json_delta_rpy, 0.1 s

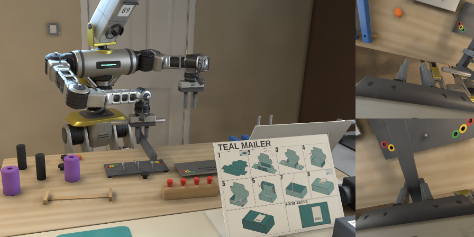R 325 64 80, -1 0 -100, -26 -97 0, 26. L 339 308 216, 0 1 -100, -26 -97 -1, 30. Base. Camera 1766 -696 670, -80 53 -28, 54 84 4

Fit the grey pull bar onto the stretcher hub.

{"right": {"position": {"x": -5.2, "y": -3.7, "z": 0.7}, "rotation": {"roll": 0.1, "pitch": -0.1, "yaw": 0.0}, "grip": 0.00}}
